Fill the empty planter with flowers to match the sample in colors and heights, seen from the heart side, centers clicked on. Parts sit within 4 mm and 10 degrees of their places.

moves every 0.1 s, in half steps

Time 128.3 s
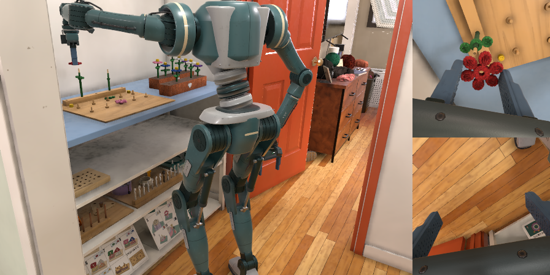C520 R579695643500600500416500446110e608571649 L353555625500600500540500408048e389505559

L511514521
L511516521e500496515
L507514514
L502512507
L499514502
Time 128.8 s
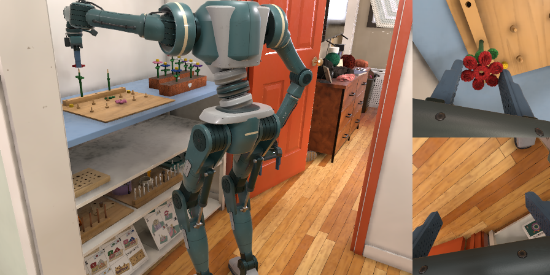C520 R579695643500600500416500446110e608570649 L355559629500600500540500408048e389505561

L500512500
L500510500
L500510500
L500510500
L500506500
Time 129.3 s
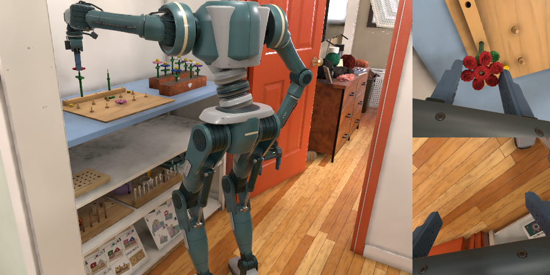C520 R579695643500600500416500446110e608570649 L355562629500600500540500408048e389506561

hold
hold
L500508500
L500514500
L500514500
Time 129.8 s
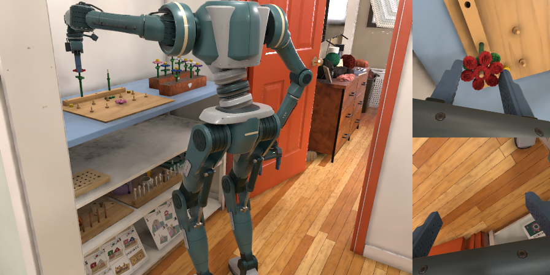C520 R579695643500600500416500446110e608570648 L355564629500600500540500408048e389507561

L500510500500500500510
hold
hold
L500500500
L500498500
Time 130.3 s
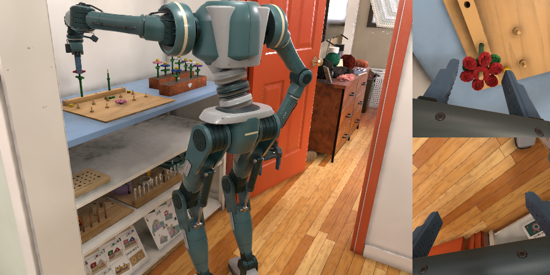C520 R579695643500600500416500446110e608570648 L355565629500600500540500408058e389507561

L500490500
L501480498500502500470
L498474493500512500500
L496472484500526500500
L492476459500546500500
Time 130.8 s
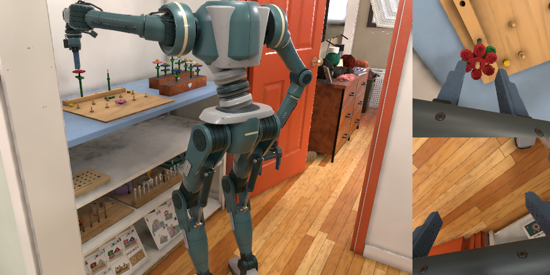C520 R579695643500600500416500446110e608570648 L355559627500600501527501404035e389506560

L489482431501562498500
L485496415499570498500
L485518415498568499500
L488560435500554500500
L493598455500538500500
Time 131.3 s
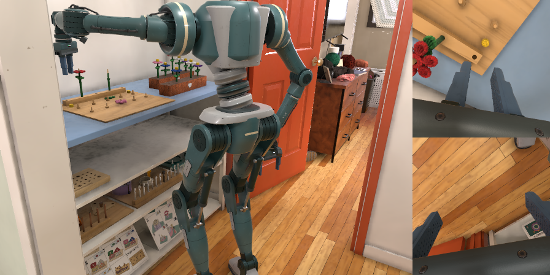C520 R579695643500600500416500446110e608570649 L351566608501600501472501404028e390509543

L496618476498520499500
L498616491e500520508
L501596498
L500566500
L500534500
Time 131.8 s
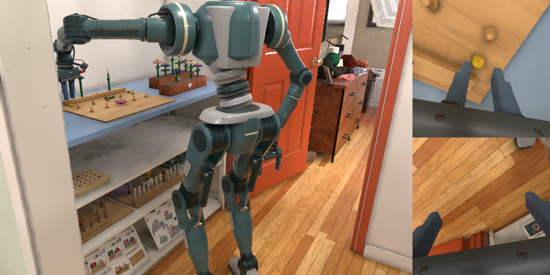C520 R579695643500600500416500446110e608570649 L351591606501600500467500406028e389515544

L500510500
hold
hold
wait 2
L500486500500492500500
L500474500500480500500
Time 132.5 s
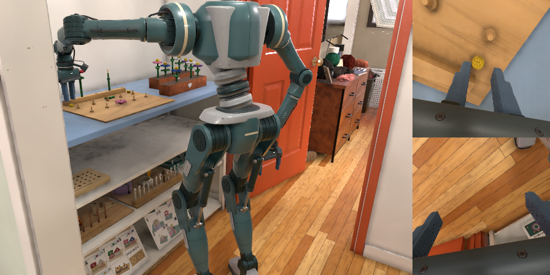C520 R579695643500600500416500446110e608571649 L351590606501600500469500405028e389515544

L499462502500460500500
L502460501500440500500
L502468501500430500500
L500480500500426500500
L499490502501426502500
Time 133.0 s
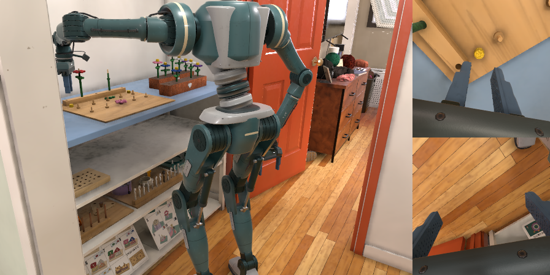C520 R579695643500600500416500446110e608571649 L351582606501600500521500402028e390514542

L500496500501426502500
L502502501500426500500e502494501
L502506501500424500500
L499508502500424500500
L500510500500426500500
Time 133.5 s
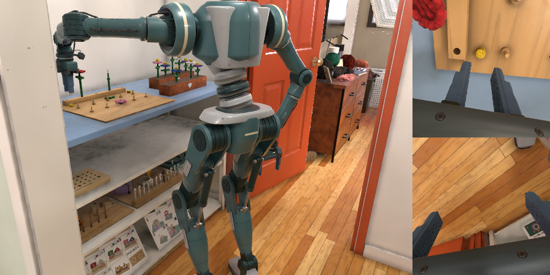C520 R579695643500600500416500446110e608571649 L351582606500600500579500438028e390513542

L500512500502426501500
L502514499502426501500
L502514499500426500500
L500514500500426500500e500498506
L500518500500426500500e498498506
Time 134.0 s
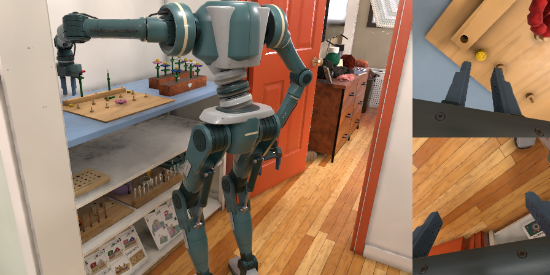C520 R579695643500600500416500446110e608571649 L351586606500600500600500502028e390514543

L500522500499430502500e498504506
L502524501501446502500e499506504
L500522500502466501500e499504504
L500512500500484500500
hold
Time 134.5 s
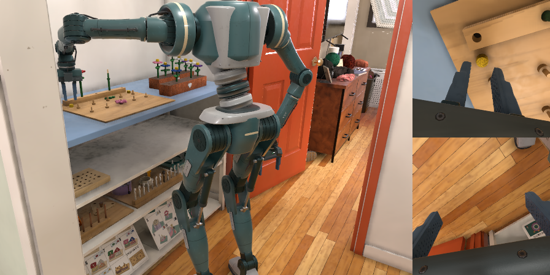C520 R579695643500600500416500446110e608570649 L351591606499600500590501543028e389515544

L502500501500500500500
L501500498
L500502500500496500500
L499510504501472498500
L498516508501450498500
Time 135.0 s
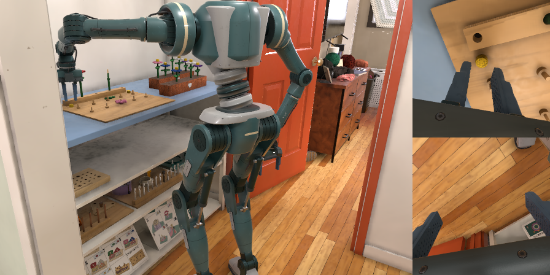C520 R579695643500600500416500446110e608570649 L351592606500600500586500551028e389515545

L498522506500460500500
L498522501
L499520498
L501518498
L500512500
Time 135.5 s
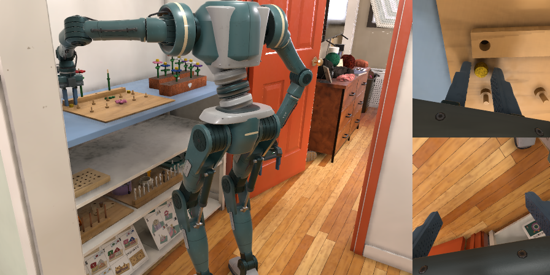C520 R579695643500600500416500446110e608571649 L351598607500600500576500565028e389517547

L500508500500500500472
hold
hold
hold
hold
hold
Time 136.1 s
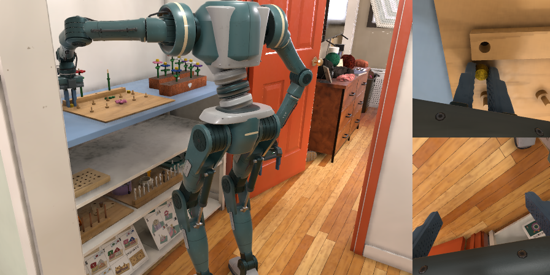C520 R579695643500600500416500446110e608571649 L351599607500600500576500565016e389517547

L500492500
L500480500500504500500
L499466502500514500500
L500454506500526500500
L503432513501544498500
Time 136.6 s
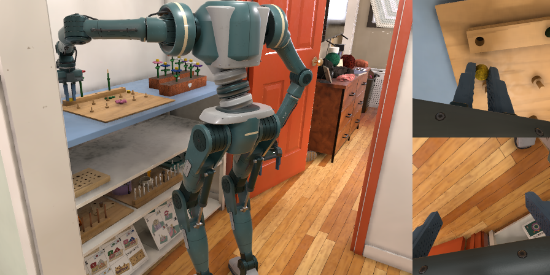C520 R579695643500600500416500446110e608571649 L351590607500600500584500554016e389515546

L503412521501560498500
L503402530498568499500
L503398536498572499500e498468524
L504398538498574499500e498464531
L505398536498574499500e500464533
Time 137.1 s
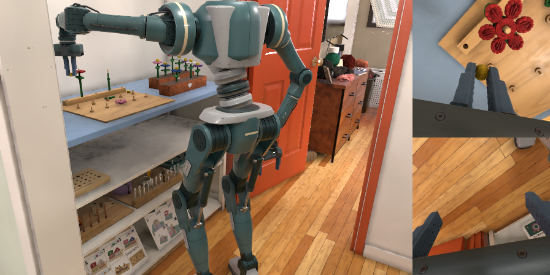C520 R579695643500600500416500446110e608570648 L352564616500600499600500491016e389508549

L503398536500572500500
L503400536501572498500
L503414536499574498500
L503438536498570499500
L503502528500556500500
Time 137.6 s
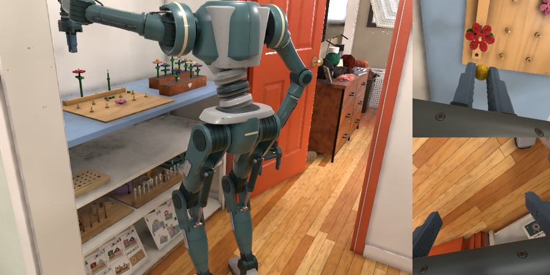C520 R580695643500600500416500446110e608570649 L354542625500600500574500433016e390500560

L502562517500538500500
L500580506500520500500
L499564502
L502534501
L500512500
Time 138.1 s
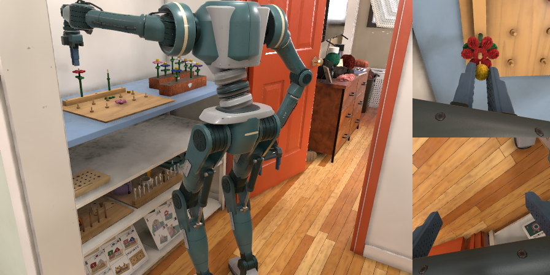C520 R579695643500600500416500446110e608570649 L354557627500600500565499424016e389505560

hold
hold
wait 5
L506506510
L510512519
L508514517
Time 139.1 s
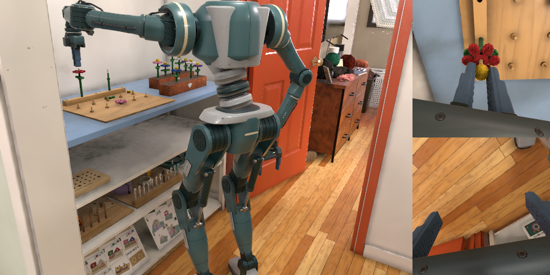C520 R579695643500600500416500446110e608570649 L355559629500600499565499424016e389506561

L504510507
L500510500502500501500
L501510498
L501510498
L500510500
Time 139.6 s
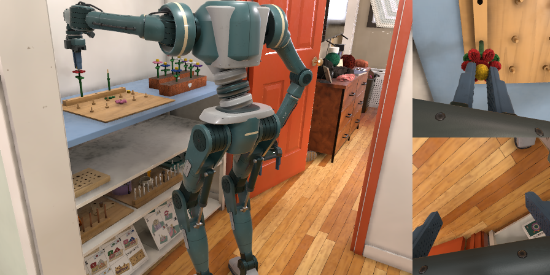C520 R579695643500600500416500446110e608570649 L355561629500600500565500424016e389507561

hold
hold
hold
L500508500
L500516500e499500502
L500516500e499500504
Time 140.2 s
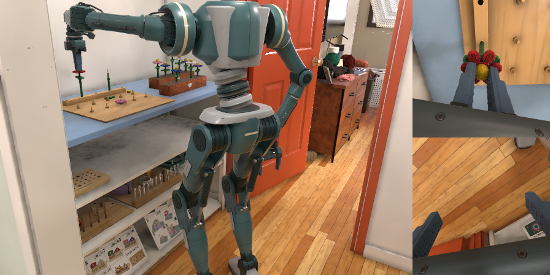C520 R579695643500600500416500446110e608570649 L355562629500600501565501424016e389507561

L501518498e499500502
hold
L499514498
L499506498
L499496498
